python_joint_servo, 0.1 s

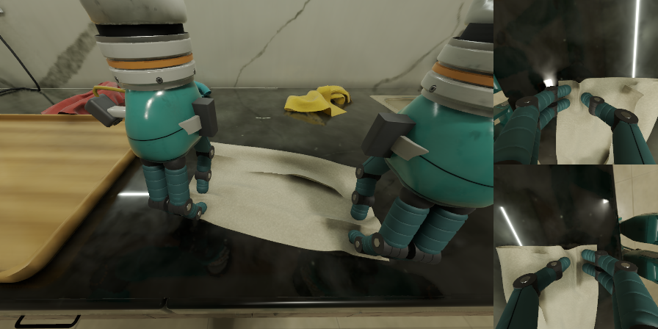R joints 78 58 -84 133 75 -78 -75, 292 -142 867, -1 0 -100, -98 21 0, 17, tips 0 -17 145, 12 17 146, -12 17 146. L joints 84 44 -85 118 -100 77 80, 335 69 867, -1 -1 -100, 98 -22 -1, 14, tips 0 16 145, 12 -15 146, -12 -16 146. Torso joints 488. Base. Head 0 42. Camera 191 0 1052, 74 0 -67, 0 -100 0
right.servo_j([1.359, 1.006, -1.464, 2.319, 1.311, -1.365, -1.309])
right.gripper.move(0.017)
right.move_thumb(0.000, -0.017, 0.145)
right.move_index(0.012, 0.017, 0.146)
right.move_middle(-0.012, 0.017, 0.146)
left.servo_j([1.465, 0.772, -1.483, 2.064, -1.742, 1.346, 1.391])
left.gripper.move(0.014)
left.move_thumb(0.000, 0.016, 0.145)
left.move_index(0.012, -0.015, 0.146)
left.move_middle(-0.012, -0.016, 0.146)
torso.move(0.488)
base.move(0.000, 0.000, 0.000)
head.move(-0.001, 0.734)

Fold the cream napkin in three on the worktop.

right.servo_j([1.355, 1.006, -1.467, 2.310, 1.307, -1.361, -1.317])
right.gripper.move(0.010)
right.move_thumb(0.000, -0.013, 0.145)
right.move_index(0.012, 0.013, 0.146)
right.move_middle(-0.012, 0.014, 0.146)
left.servo_j([1.465, 0.766, -1.483, 2.048, -1.740, 1.346, 1.380])
left.gripper.move(0.008)
left.move_thumb(0.000, 0.013, 0.145)
left.move_index(0.012, -0.011, 0.146)
left.move_middle(-0.012, -0.012, 0.146)
